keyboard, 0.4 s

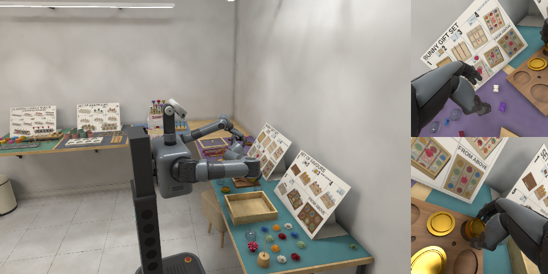R 289 822 1453, 0 100 -1, 98 0 -18, 49, tips 17 14 123, 27 80 125, 6 79 124, -14 42 57. L 224 715 1724, 0 100 0, -100 0 -5, 62, tips 17 -7 124, 27 -86 125, 6 -86 125, -13 -40 66. Base. Camera 871, 0 35 94, 100 1 0

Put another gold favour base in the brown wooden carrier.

R> d1 f5 w3 k7 j1 x15
